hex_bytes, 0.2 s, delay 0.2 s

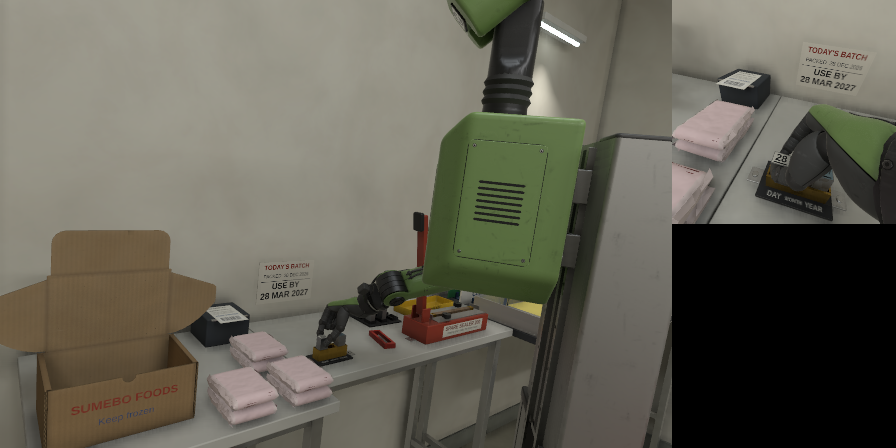R 15 434 1060, -41 89 -22, -58 -7 81, 6, tips 16 31 124, 16 59 126, 6 45 63, -10 43 55. Base. Camera 491, 1 13 99, 99 -11 0

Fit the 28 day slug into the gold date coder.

800800800800800800FFF800800800800800800800800800800800800800800800
